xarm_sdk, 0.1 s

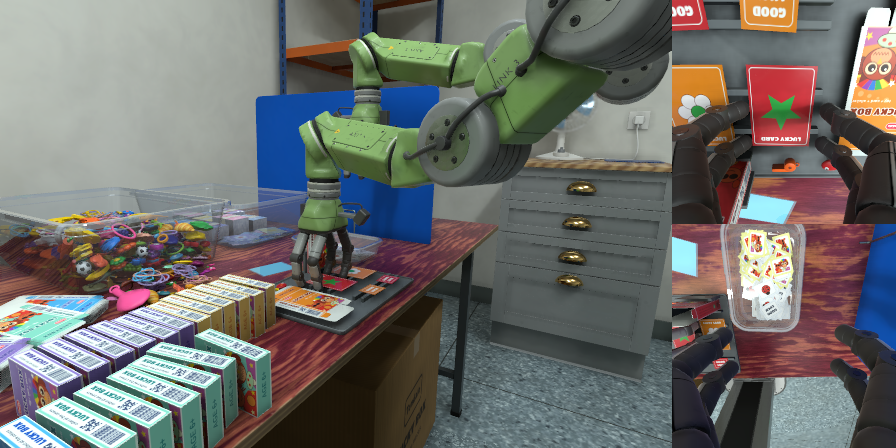R 542 -220 201, 0 0 -100, 1 -100 0, 93, tips 18 -55 147, 18 55 147, -18 55 147, -18 -55 147. L 499 21 19, 0 0 -100, 2 100 0, 64, tips 18 40 147, 18 -40 147, -18 -40 147, -18 40 147. Base. Camera 98 622 269, 52 -83 -20, -85 -53 1
right.set_servo_cartesian([541.6, -219.7, 200.7, 179.7, 0.1, 0.4])
right.set_gripper_position(629)
right.move_thumb(18.4, -54.8, 147.0)
right.move_index(18.4, 54.6, 146.6)
right.move_middle(-18.4, 54.6, 146.6)
right.move_ring(-18.4, -54.8, 146.7)
left.set_servo_cartesian([499.1, 20.9, 19.1, 179.9, 0.2, 178.8])
left.set_gripper_position(429)
left.move_thumb(18.4, 39.9, 146.7)
left.move_index(18.4, -39.8, 146.7)
left.move_middle(-18.4, -39.9, 146.8)
left.move_ring(-18.4, 40.0, 146.9)
base.move(0.0, 0.0, 0.0)

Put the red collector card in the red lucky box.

right.set_servo_cartesian([541.8, -219.5, 200.8, 179.7, 0.1, 0.4])
right.set_gripper_position(632)
right.move_thumb(18.4, -54.9, 147.0)
right.move_index(18.4, 55.3, 146.6)
right.move_middle(-18.4, 55.4, 146.6)
right.move_ring(-18.4, -54.6, 146.6)
left.set_servo_cartesian([499.1, 21.1, 18.5, 179.7, 0.2, 178.8])
left.set_gripper_position(389)
left.move_thumb(18.4, 35.9, 146.7)
left.move_index(18.4, -35.8, 146.7)
left.move_middle(-18.4, -35.9, 146.8)
left.move_ring(-18.4, 36.0, 146.9)
base.move(-0.1, 0.0, 0.0)
